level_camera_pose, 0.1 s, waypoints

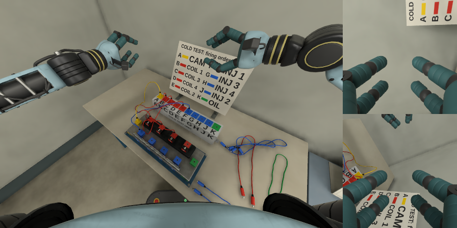R 125 161 363, -75 29 59, 7 -86 51, 30, tips 19 -23 131, 19 23 131, -19 23 131, -19 -23 131. L -152 190 464, 49 11 86, -14 99 -5, 30, tips 19 23 131, 19 -24 131, -19 -24 131, -19 23 131. Base. Head -2 52. Camera 1459, 0 79 61, 100 0 0
R531540341425529559507414551030t500500500i500500500m500500500r500500500 L462547366549511586486599495030t500500500i500500500m500500500r500500500 B500500500 E500500

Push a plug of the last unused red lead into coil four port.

R534552340426542552495419559030 L462547366549511586485599495031t500501500 E504500
